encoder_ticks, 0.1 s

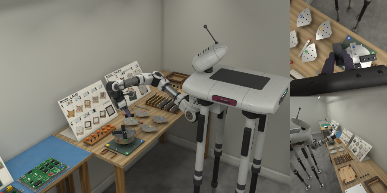R joints 15 112 -82 92 -52 115 -141, 600 229 1051, -29 -28 -91, -71 71 1, 24. Torso joints 581. Base. Camera -512 1622 2063, 51 -73 -45, -82 -57 -2
2221,3324,1112,3094,1455,3362,440,24,581,0,0,2048

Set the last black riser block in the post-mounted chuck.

2222,3324,1112,3094,1455,3362,440,1,581,-10,28,2049
